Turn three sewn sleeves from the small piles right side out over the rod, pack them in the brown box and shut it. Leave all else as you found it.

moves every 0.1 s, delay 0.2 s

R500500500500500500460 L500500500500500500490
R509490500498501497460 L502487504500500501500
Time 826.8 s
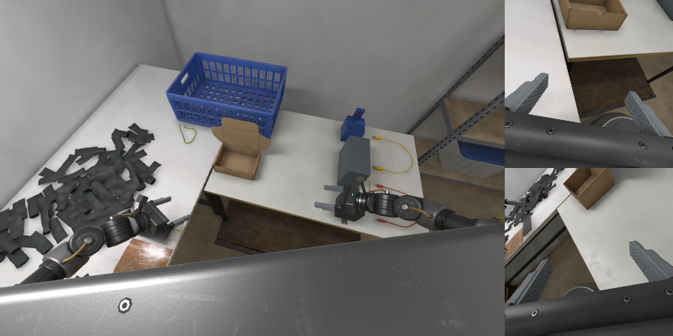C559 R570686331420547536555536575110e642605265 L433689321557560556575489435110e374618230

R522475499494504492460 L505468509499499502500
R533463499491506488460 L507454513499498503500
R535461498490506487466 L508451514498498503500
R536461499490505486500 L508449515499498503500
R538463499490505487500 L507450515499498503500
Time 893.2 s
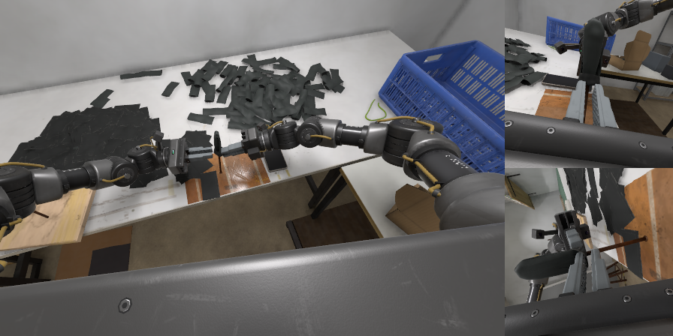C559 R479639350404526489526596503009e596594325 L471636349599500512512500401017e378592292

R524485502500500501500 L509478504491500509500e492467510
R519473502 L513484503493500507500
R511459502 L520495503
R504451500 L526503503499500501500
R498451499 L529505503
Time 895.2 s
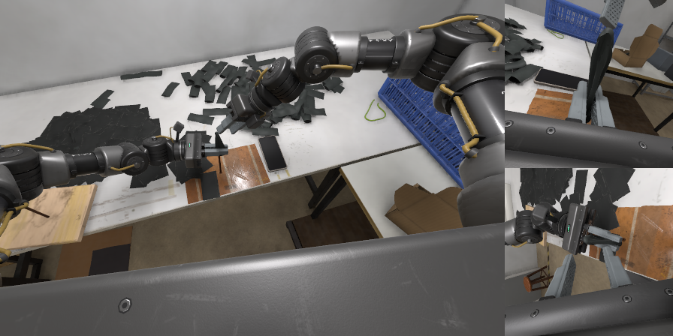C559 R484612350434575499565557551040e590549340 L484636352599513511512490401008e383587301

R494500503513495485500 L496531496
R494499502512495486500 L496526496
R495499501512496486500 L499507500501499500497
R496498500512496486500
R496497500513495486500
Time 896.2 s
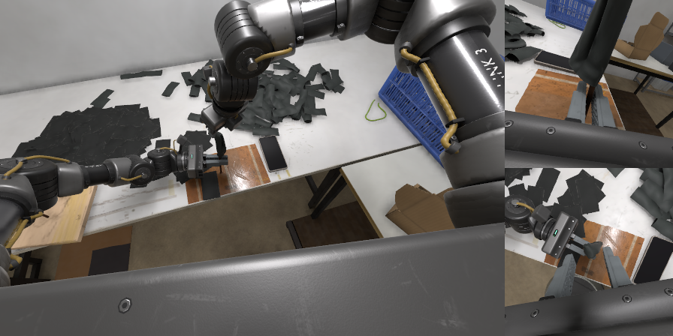C559 R480611351471592526568500573040e557528339 L483649349598514512513489402009e387594299

hold
R499500500
hold
hold
hold
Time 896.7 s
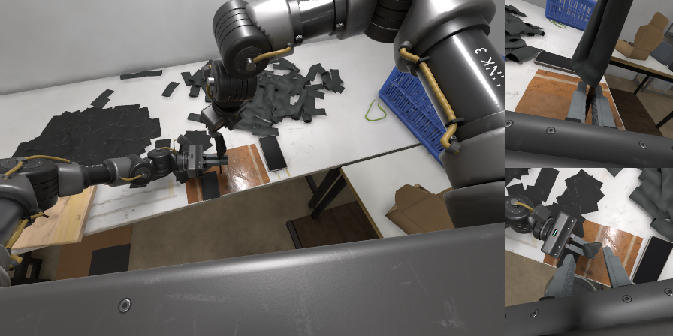C559 R480611351472592527569500573040e556527339 L483649349598514512513489402009e387594299

hold
R498508500 L500500500500500500531
R496516501
R496520502
R496520503 L498499500
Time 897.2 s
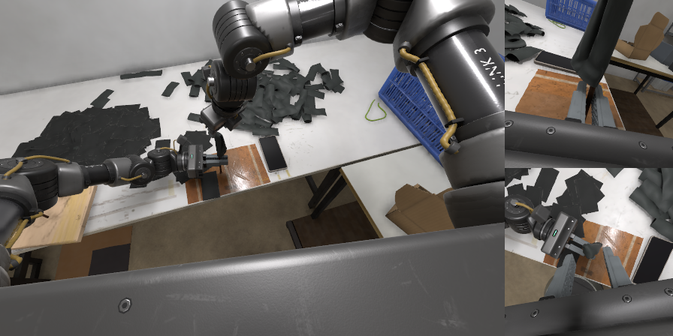C559 R479612351472592527569500573040e556528340 L483649349598514512513489402015e387594299

R496519502 L490498498
R497517502501500500474 L480497497
R498511501 L475496497
R499504500500500500500 L474496497
L475496496
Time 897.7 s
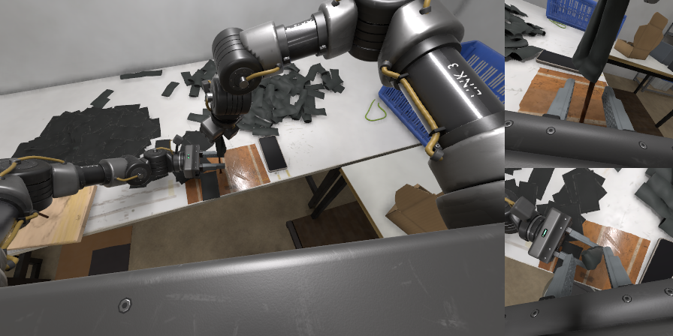C559 R477622352472592527569500573040e553536340 L479648349598514512513489402040e384592297

L476497496
L485498498
L494499499
R500500500500500500497
R500500500500500500496
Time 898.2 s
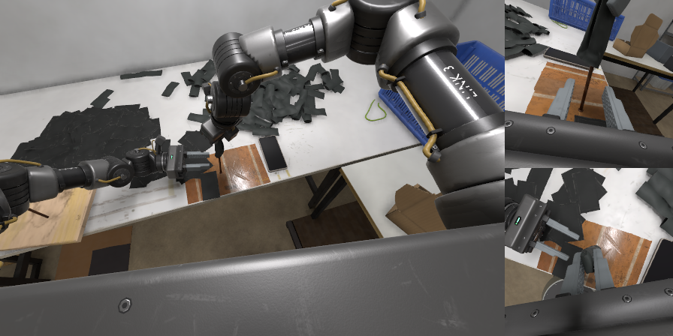C559 R477623352472592527569500573014e553537340 L467646348598514512513489402040e378589293

R500500500500500500490
hold
R500500499501500500504
hold
hold
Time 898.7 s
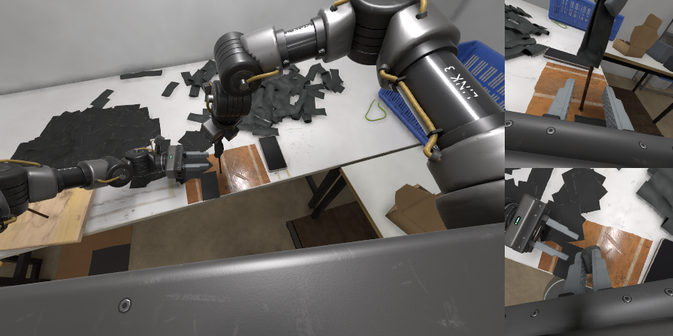C559 R477623352471592526569501573010e554537340 L467646347598514512513489402040e377589293

hold
R500500500500500499497
R500500500500500500496
R500500500500500500508e498495499 L498497500500500500497
R499500499500500500497e498495499 L487483499
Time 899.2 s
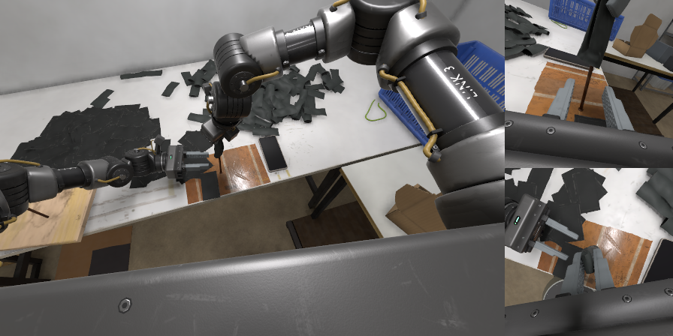C559 R477623352472592527569500573014e553537340 L467646347598514512513489402040e377589293

Re498497499 L475470498500499500497
R499499499 L473474499497495501500
L479486500494490502497e479482485
L484495502492486503500
R499498500 L485500503492484504497
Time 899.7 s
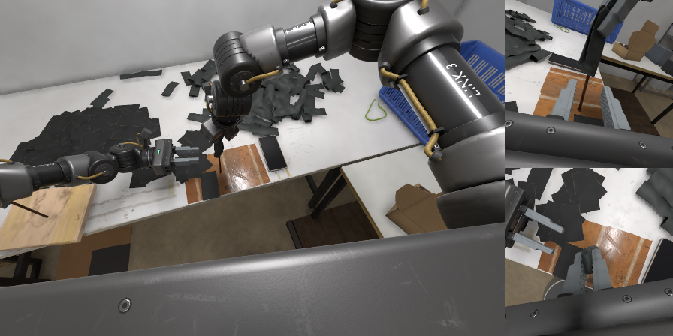C559 R477623352472592527569500572011e553535340 L459637347598515514516487402035e370582289

R500489501 L485502503492484504500
R501478502 L484503503491484503497
R502471503 L484503503491483503500
R502470503 L483504503491483504497
R503466505501500500497 L483504503491484504500
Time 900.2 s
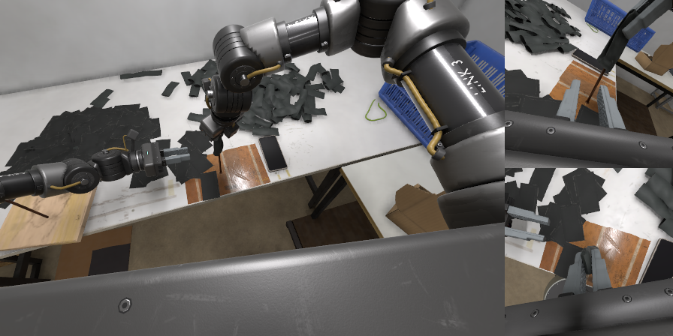C559 R477619352471592526569501572009e554532340 L451637349590524537543476413026e362577281

R504461505 L484504503492484504497
R505459505 L484504503492483504500
R509461505 L483504502491483503497
R523474506 L483504502491484503500
R538489506 L483505502491484504497
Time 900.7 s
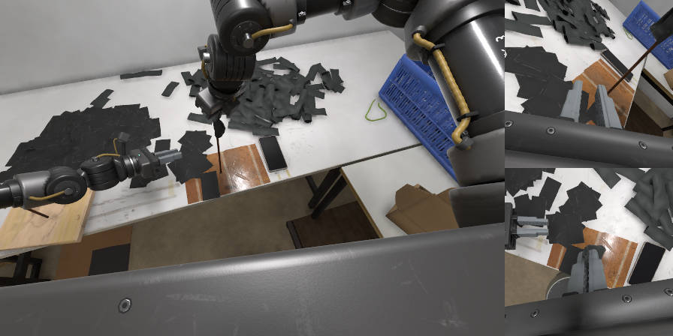C559 R479601355471592527569500572003e557520337 L442639351573537557568467434020e357575274

R549501507500501500500 L484505503492484504500
R554505507500502501500 L484504503492483504500
R556508506501502501500e554505496 L483504501491483504500e499493501
R555508505 L482503501491483504500e499491503
R554507504500501500500 L482504501491484504500e500492505
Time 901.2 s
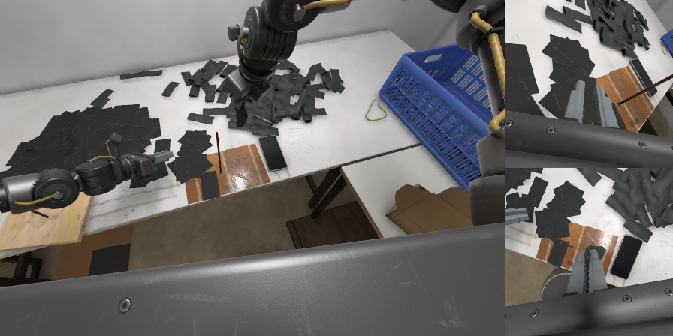C559 R498595358471592528570500572003e577517336 L433642352552551569585464462014e355573271

R554508503500502500500 L482505500491484504503e501494506
R554507502 L483505500491484503500e502493508
R554507499501502500500 L483505500491483503500
R554507496 L483504500491483504497
R554507494500502501500 L482504499491483504500
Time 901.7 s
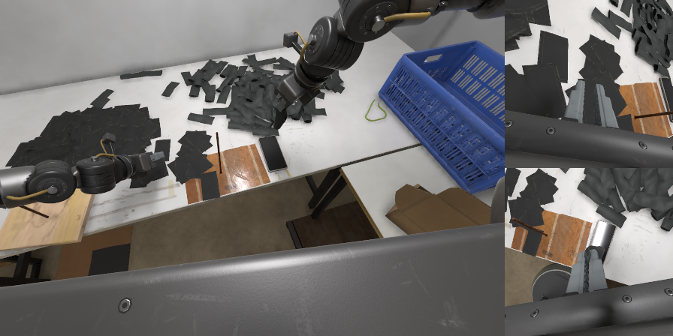C559 R526599360471591530572500570003e605521330 L424644352527565571594466495016e355569273

R553507492 L482504499491484504500
R552507489500501500500 L483504499491484504500
R551507486501501500500 L483503499491483504500
R551506483e543513457 L482504499491483504500
R551506481500502500500e540512454 L482504498490483504500
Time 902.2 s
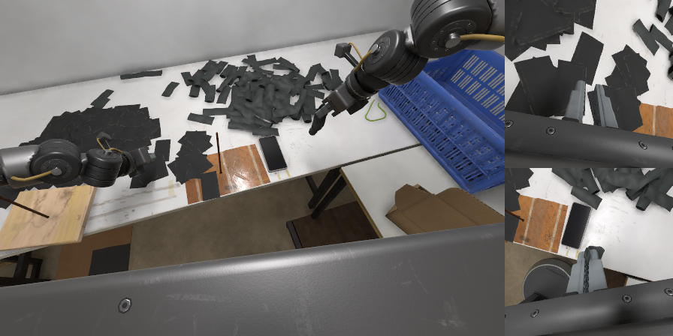C559 R554603356471590531573500568003e630529315 L415647352503576565593474527013e358566281

R551506480500502500500 L482504498490483504500
R550506479 L482503498490483504500
R551506479500501500500 L482504497490483504500
R551506478500502500500 L483504497490483505500e524492527
R551506479501502501500 L485504497491484504500e522490524
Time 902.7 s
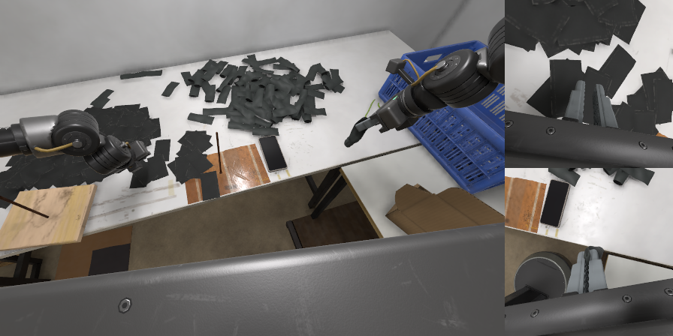C559 R580605346471590533575500566003e651537291 L406648351481585550581486556013e367561294

R550507479 L490501498494490503500e515491516
R548508479500501500500
R548511477
R547514476500501500500 L500501499
R547518475
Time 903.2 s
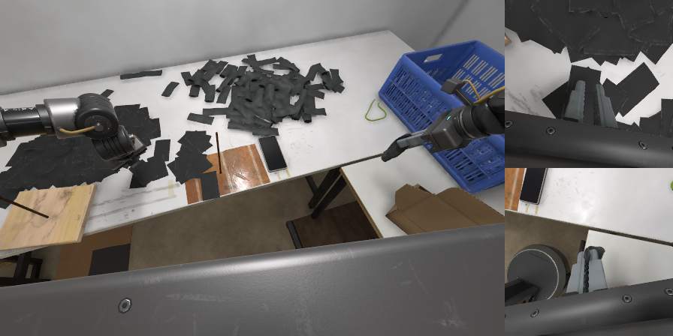C559 R606609335471589535576500564003e661549261 L399649350467588534568497573013e375558303

R542518476
R527512484
R510504494
hold
hold
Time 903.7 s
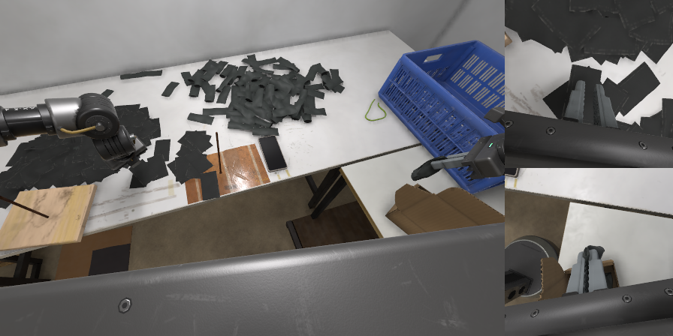C559 R627617323470589535577500564003e661557240 L400649350467588534568497573013e375558304

hold
hold
R507509482499500507500 L493510505
R514517464498501515500 L486521511500499500500
R517523456498501519500 L483526512
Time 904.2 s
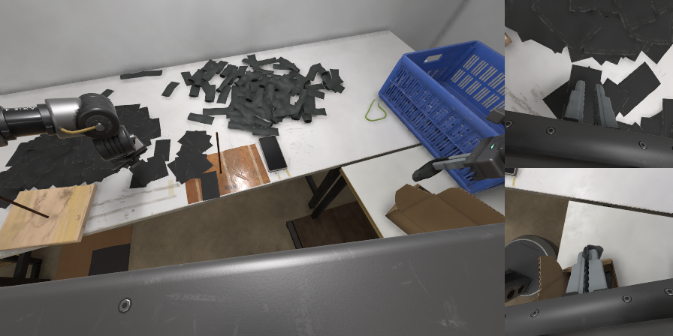C559 R627617323471589535577500564003e661557240 L400649350467588534568497573013e375558303

R515524462499501518500e491513466 L487523511
R510530474500501512500 L491519508
R505535485501501506500 L496514504
R501539491 L499511502
R501540493502501501500e497513498 L499510500
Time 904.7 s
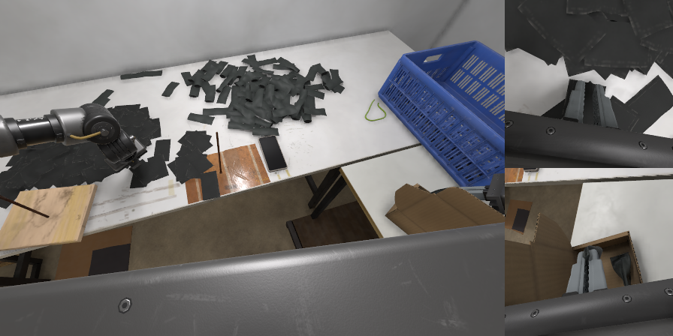C559 R634628306449579534575522562003e658563223 L393660356467588533568498574013e375565302

R504535491e497514498 L500506500
R507530488e497509496 L500502499500500500493
R509526487500500499500e498505497 L500502499500500500493
R509524487499500499500e498504498 L499502500500500499494
R508522488498500498500e500504502 L499502500499500499495
